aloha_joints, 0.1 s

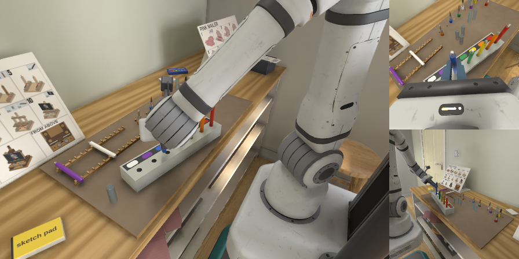R joints -48 3 134 -58 65 130, 405 126 147, 53 -56 -64, -72 -69 0, 11. Torso joints 345. Base. Camera 111 499 502, 38 -71 -59, -86 -50 5
[-0.833, 0.044, 2.336, -1.006, 1.132, 2.273, 0.10, 0.345, 0.000, 0.000, 0.000]

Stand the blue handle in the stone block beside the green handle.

[-0.839, 0.066, 2.387, -1.090, 1.148, 2.369, 0.08, 0.345, 0.000, 0.000, 0.000]
